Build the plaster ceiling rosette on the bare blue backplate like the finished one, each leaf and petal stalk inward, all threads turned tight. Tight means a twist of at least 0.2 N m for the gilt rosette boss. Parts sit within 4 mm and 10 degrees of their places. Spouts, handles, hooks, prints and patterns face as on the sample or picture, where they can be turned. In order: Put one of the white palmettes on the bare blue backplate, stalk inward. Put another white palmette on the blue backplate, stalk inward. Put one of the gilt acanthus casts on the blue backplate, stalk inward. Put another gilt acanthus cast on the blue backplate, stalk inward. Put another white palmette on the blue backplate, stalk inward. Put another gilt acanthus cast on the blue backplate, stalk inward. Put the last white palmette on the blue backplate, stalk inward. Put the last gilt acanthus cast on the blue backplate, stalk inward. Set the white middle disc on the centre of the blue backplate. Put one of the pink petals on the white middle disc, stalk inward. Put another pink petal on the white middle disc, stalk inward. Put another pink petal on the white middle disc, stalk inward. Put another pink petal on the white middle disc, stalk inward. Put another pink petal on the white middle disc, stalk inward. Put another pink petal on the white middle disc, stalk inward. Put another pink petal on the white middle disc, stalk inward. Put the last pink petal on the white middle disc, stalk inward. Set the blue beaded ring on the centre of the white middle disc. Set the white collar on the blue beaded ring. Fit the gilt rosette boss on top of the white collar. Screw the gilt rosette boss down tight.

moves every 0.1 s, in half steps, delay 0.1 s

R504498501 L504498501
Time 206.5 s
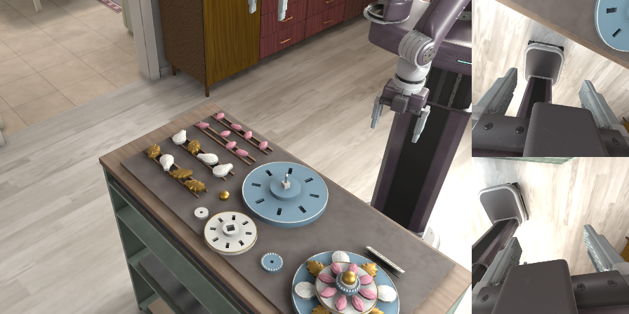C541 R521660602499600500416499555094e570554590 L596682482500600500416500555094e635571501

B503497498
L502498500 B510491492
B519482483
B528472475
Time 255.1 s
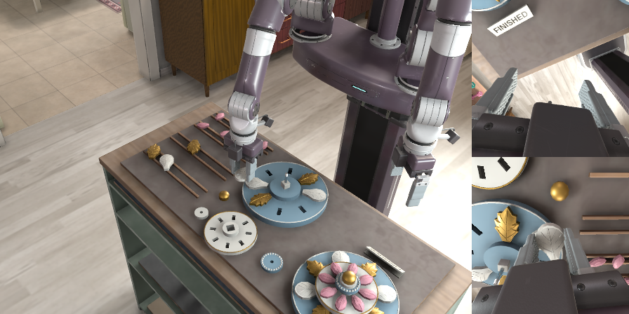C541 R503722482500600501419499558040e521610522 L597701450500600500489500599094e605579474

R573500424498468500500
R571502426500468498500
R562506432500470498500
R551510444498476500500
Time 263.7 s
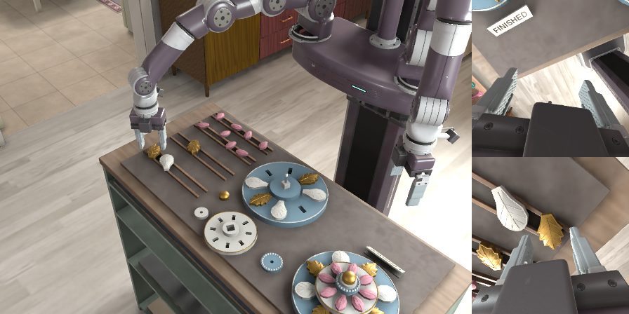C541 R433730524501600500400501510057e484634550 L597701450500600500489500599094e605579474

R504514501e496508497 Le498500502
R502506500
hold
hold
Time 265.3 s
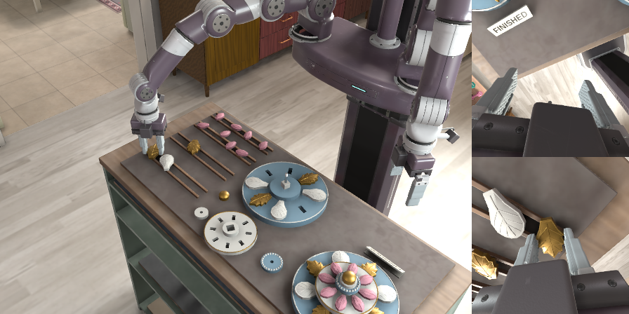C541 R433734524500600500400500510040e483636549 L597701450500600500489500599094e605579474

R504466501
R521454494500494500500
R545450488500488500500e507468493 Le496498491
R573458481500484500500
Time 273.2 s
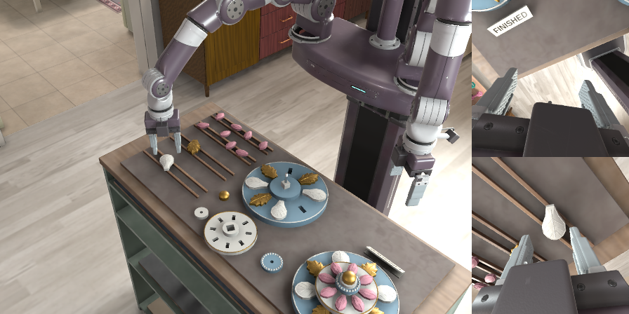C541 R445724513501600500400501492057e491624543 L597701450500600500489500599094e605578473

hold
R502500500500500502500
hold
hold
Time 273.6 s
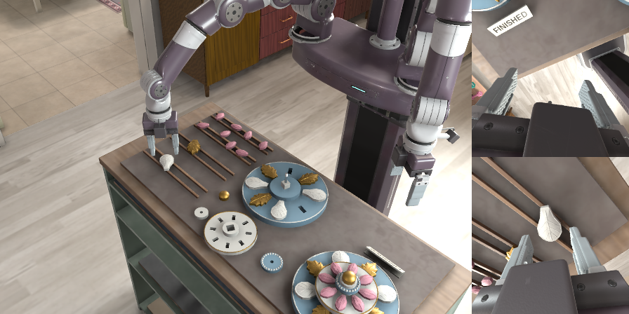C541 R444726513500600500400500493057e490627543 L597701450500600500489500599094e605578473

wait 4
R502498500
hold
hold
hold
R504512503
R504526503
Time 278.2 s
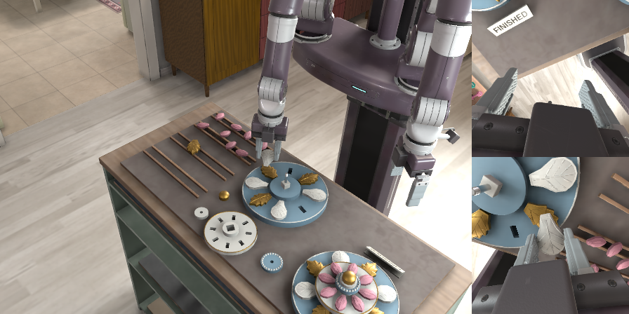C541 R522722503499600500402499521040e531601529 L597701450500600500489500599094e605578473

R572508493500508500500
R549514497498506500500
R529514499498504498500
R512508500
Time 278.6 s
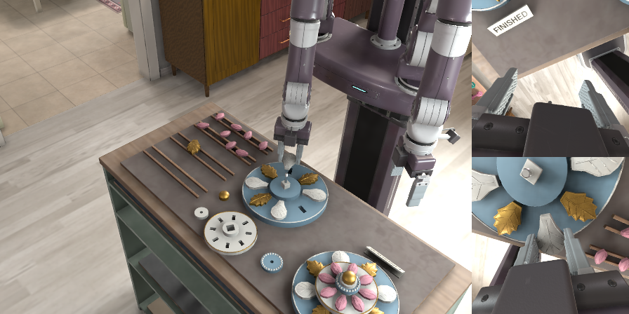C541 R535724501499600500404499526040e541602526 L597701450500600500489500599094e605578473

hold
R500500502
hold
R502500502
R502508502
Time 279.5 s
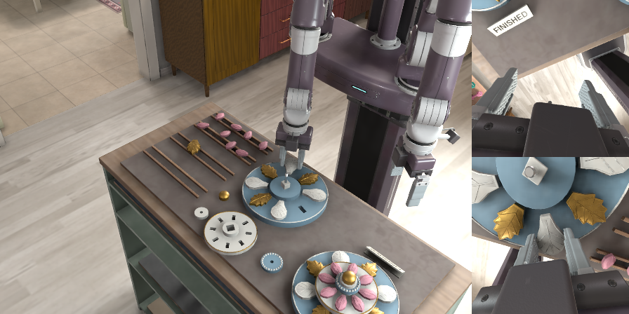C541 R536729501500600500404500527040e541606524 L597701450500600500489500599094e605578473

R500512502
R502514502
R501516504
R499512504
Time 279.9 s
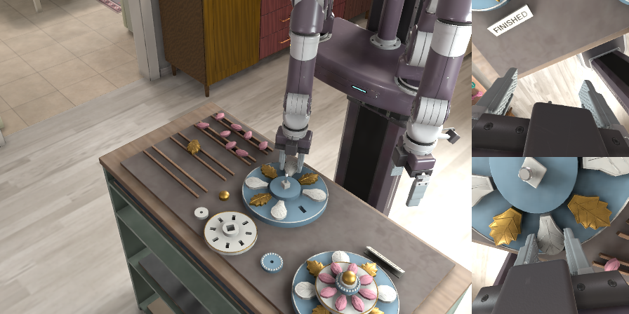C541 R536732501500600500404500528040e541609523 L597701450500600500489500599094e605578473

hold
hold
hold
R499512504
R500514502
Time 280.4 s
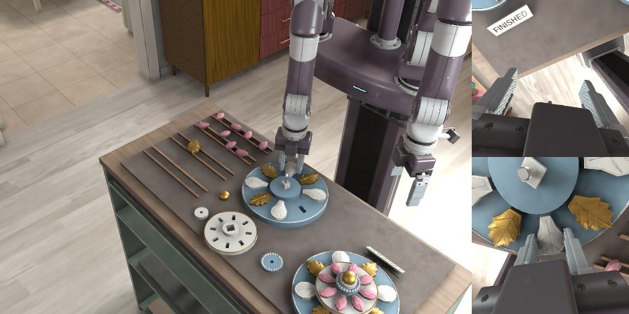C541 R536732501501600500404501528040e541609523 L597701450500600500489500599094e605578473

hold
hold
R500506502
R499500504
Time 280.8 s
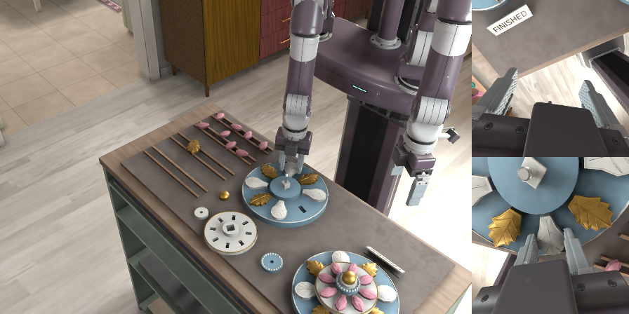C541 R536732501500600500404500528040e541609523 L597701451500600500489500599094e605578473

R499498504
hold
hold
R502498502
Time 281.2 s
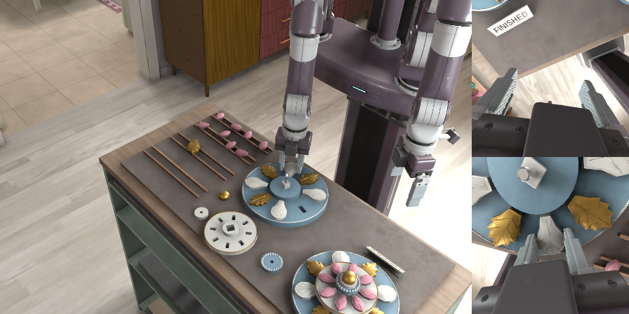C541 R536732501500600500404500528040e541609523 L597701450500600500489500599094e605578473

hold
hold
R502502502
hold
hold
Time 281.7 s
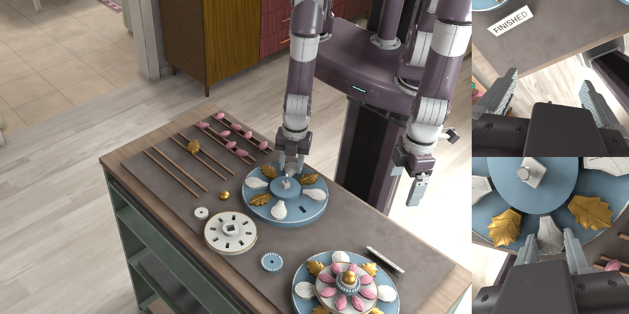C541 R536732501500600500404500528040e541609523 L597701450500600500489500599094e605578473

R500500502500500500510
R500500502500500500509
hold
hold
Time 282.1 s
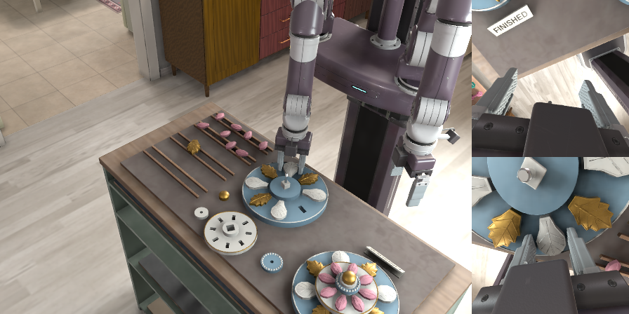C541 R536732500500600500404500528049e541609523 L597701450500600500489500599094e605578473

R501488504
R501472504
R484462507500498500500
R458460517500496500500
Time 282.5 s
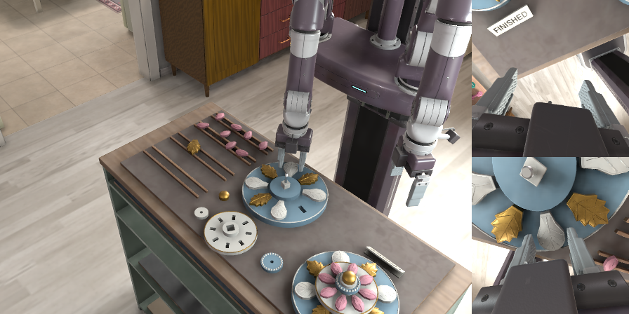C541 R536729501500600500404500527049e541607524 L597701450500600500489500599094e605578473

R432466528500494500508
R409476538500494500500
R397488540500492500500
R395494541500492500500
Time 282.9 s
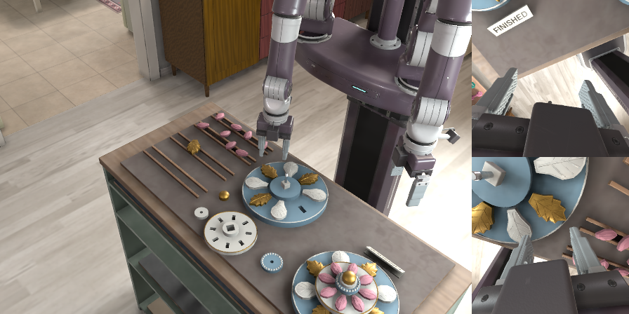C541 R521723507501600500403501523057e532601530 L597701450500600500489500599094e605578473

R394498543500492502500
R394498543500494502500
R394498543502494502500
R392498543502492502500
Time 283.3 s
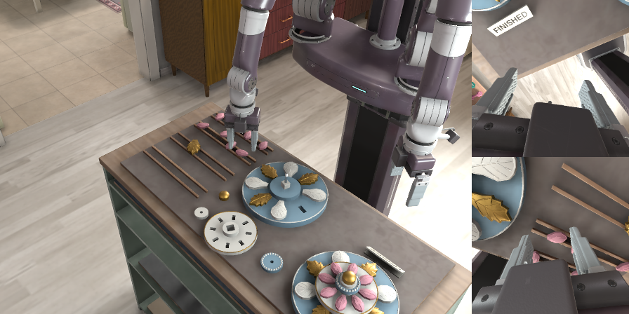C541 R498722515501600499402501518057e518601537 L597701450500600500488500599094e605578473

R394498543500492502500
R395500541500492502500
R401504539502492502500
R415508533502494502500
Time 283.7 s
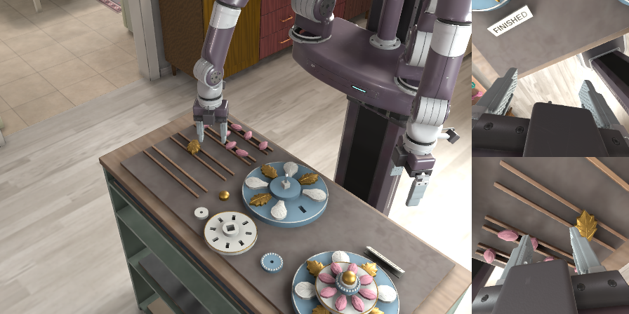C541 R476722524501600499401501512057e505604545 L597701450500600500489500599094e605578473

R434512526500496502500
R458514517
R480512508500498502500
R493506505
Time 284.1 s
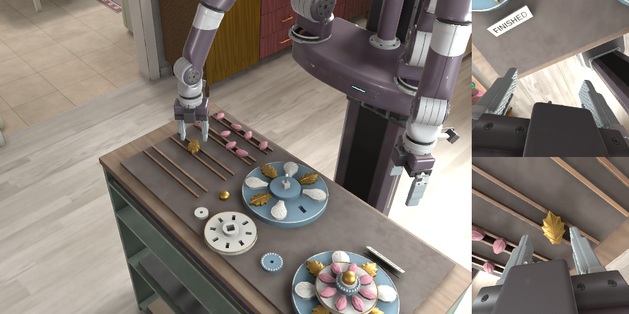C541 R464725528501600500400501509057e497610549 L597701450500600500489500599094e605578473

hold
hold
hold
R502514502
R500528502
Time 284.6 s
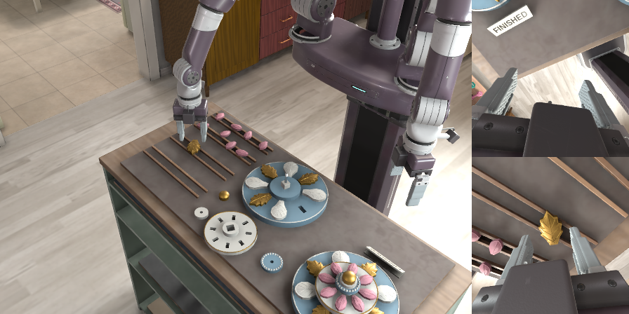C541 R463725528500600500400500509057e497611549 L597701450500600500489500599094e605578473

R500536502
R500534502
R502526502
R502514500
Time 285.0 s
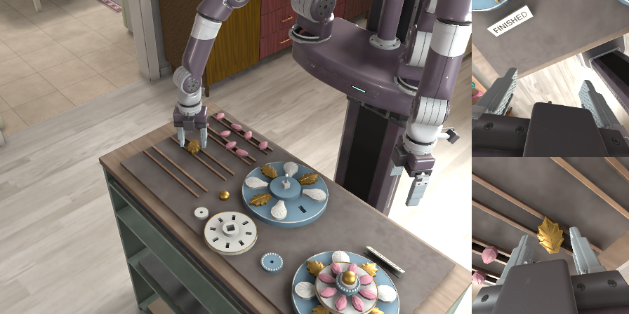C541 R463732529500600500400500509057e495616548 L597701450500600500489500599094e605578473

hold
hold
R502498502500498500496
hold
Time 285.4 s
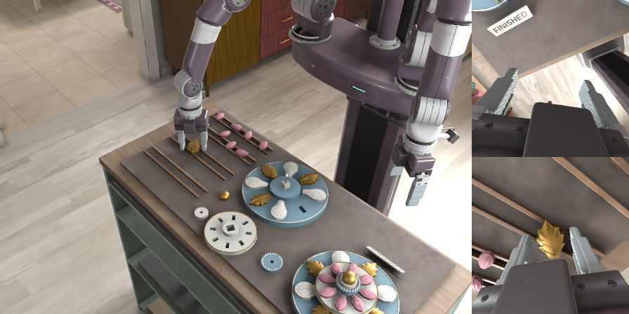C541 R463734528500600500400500509057e494618548 L597701450500600500489500599094e605578473

R500498502500500500496
hold
R502498502500500500496
hold
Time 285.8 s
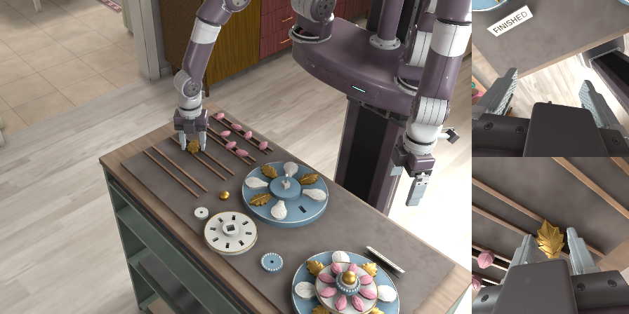C541 R463734529500600500400500508049e494618548 L597701450500600500489500599094e605578473

R502498500500500500496
hold
R500498500500500500496
hold
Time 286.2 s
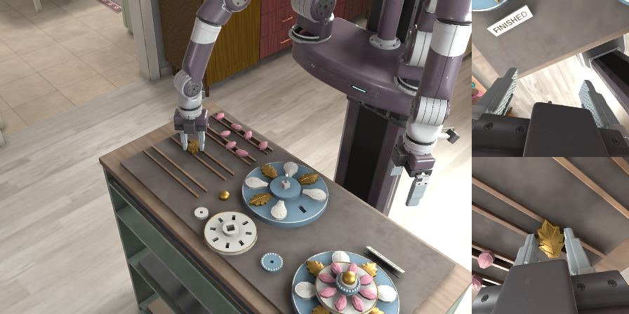C541 R463734528500600500400500508041e494618548 L597701450500600500489500599094e605578473

R502496502500500500496
R502482502500500500505
R504464499
R521448486500496500500
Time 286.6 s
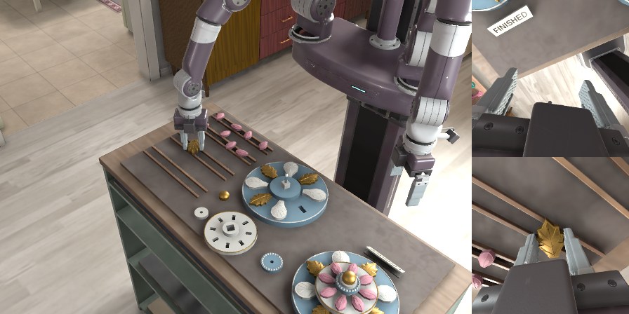C541 R463733529500600500400500508040e495617548 L597701450500600500489500599094e605578473

R540442469500490500500
R560450450500486500500
R573460438500484500500
R580470432500482500500
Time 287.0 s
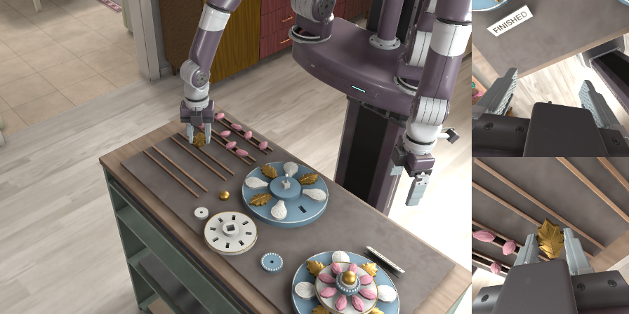C541 R471723522499600500400499502040e502607545 L597701450500600500489500599094e605578473

R582476432500482498500
R584480432500482498500
R584478430498484498500
R584478430498484498500
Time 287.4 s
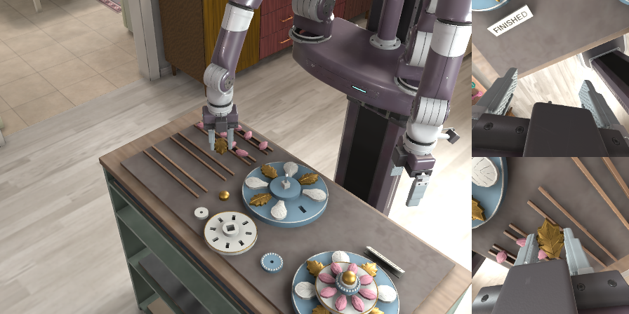C541 R487717507499600501401499490040e513602537 L597701450500600500489500599094e605578473

R582478430498482498500
R582480430498482500500
R582482430498484500500
R584484430500484498500
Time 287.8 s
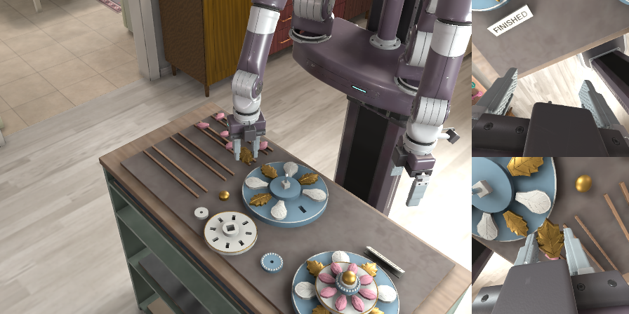C541 R505713492499600500403499477040e525600530 L597701450500600500489500599094e605578473

R584486430500482498500
R582492430498482500500
R582500430498484500500
R580522433498484500500
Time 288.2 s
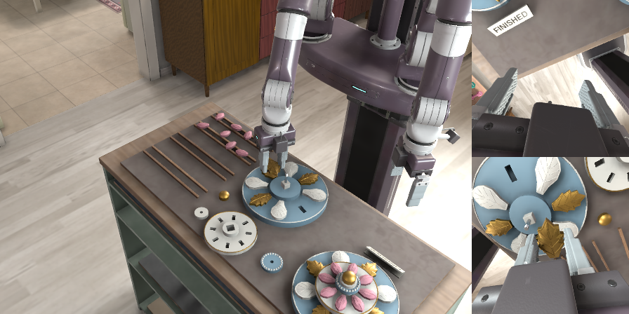C541 R523710477499600501406500466040e536602523 L597701450500600500489500599094e605578473

R572542440498484498500
R558554452498484498500
R539556467498486500500
R524546482498492500500
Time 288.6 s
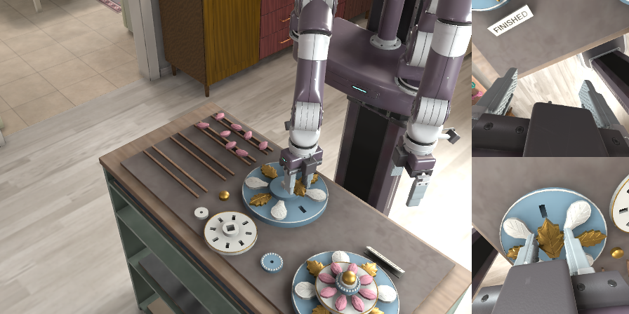C541 R538718464500600501411500455040e545613514 L597701450500600500489500599094e605578473

R512532492498494500500
R504516499
hold
hold
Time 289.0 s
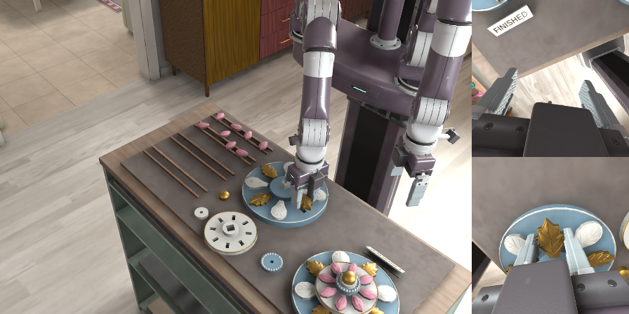C541 R541725461500600501413500451040e546620512 L597701450500600500489500599094e605578473

hold
hold
hold
R499498504
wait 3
R499506504
R501516504
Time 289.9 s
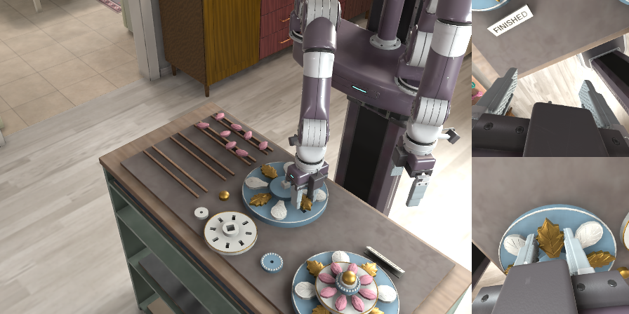C541 R541725462500600500413500451040e546620512 L597701450500600500489500599094e605578473

R501518504
R501516504
R500512502
R500512502
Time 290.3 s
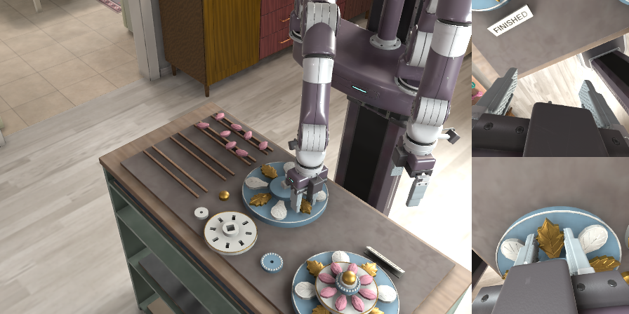C541 R541730462500600501413500451040e546623511 L597701450500600500489500599094e605578473

R500514502
R499516504
R500512502
hold
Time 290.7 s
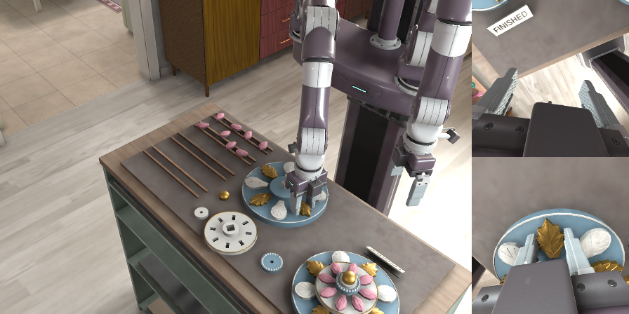C541 R541732462500600500413500451040e546625510 L597700450500600500489500599094e605578473

hold
hold
R500512502
R500514502
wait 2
